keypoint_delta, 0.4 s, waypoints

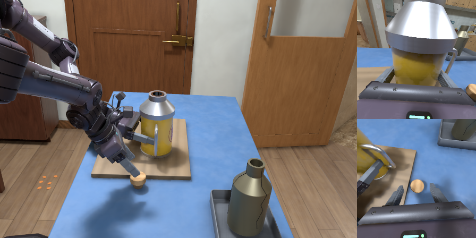R -101 530 744, 54 83 17, 29 0 -96, 70. L -44 530 924, 96 21 -16, -17 0 -99, 102. Base. Camera 613, 2 46 89, 100 -5 0

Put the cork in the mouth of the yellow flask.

R514543504 L500499500502502510499502490 B500500500
